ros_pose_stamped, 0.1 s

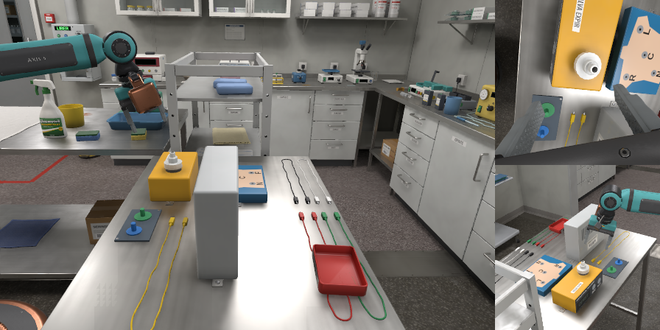R 656 184 1130, 25 7 -96, 92 29 26, 84. Base. Camera 789 -829 1398, 15 91 -38, 99 -16 2
pose: {position: {x: 0.6562, y: 0.1837, z: 1.1298}, orientation: {x: 0.588, y: 0.798, z: 0.106, w: 0.080}}
gripper: {position: 0.0840}
base: {forward: 0.0000, left: 0.0000, turn_left: 0.000}

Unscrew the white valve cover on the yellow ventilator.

pose: {position: {x: 0.6845, y: 0.1947, z: 1.1136}, orientation: {x: 0.763, y: 0.640, z: 0.087, w: 0.041}}
